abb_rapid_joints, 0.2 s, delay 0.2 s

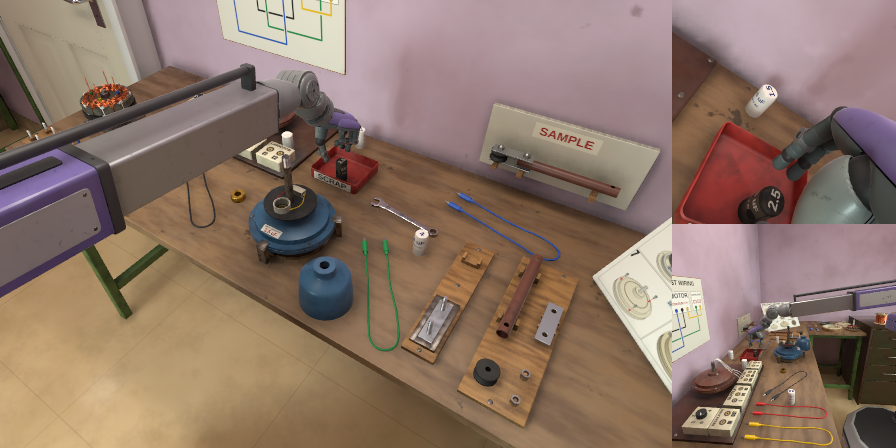R joints -1 82 293 -11 -46 18, 928 10 85, 0 0 -100, 98 -20 0, 45, tips 15 17 122, 24 77 123, 6 78 123, -9 30 75, -18 32 66. Torso joints 700. Camera 220 -477 696, 59 41 -70, 56 -83 -1
MoveAbsJ [-1.3,81.5,293.5,-10.8,-45.8,17.7], vmax, fine, tool0;
g_MoveTo 45.4;
Set_thumb [15.0,17.2,122.0];
Set_index [23.7,77.4,123.0];
Set_middle [6.3,77.8,123.1];
Set_ring [-8.5,30.1,75.3];
Set_little [-17.9,31.8,66.2];
Set_torso [700.4];

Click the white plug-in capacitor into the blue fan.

MoveAbsJ [-8.4,83.3,253.1,-20.4,-51.2,34.9], vmax, fine, tool0;
g_MoveTo 46.2;
Set_thumb [15.2,16.7,122.0];
Set_middle [6.3,78.0,123.1];
Set_ring [-8.6,31.3,78.2];
Set_little [-17.9,32.0,70.3];
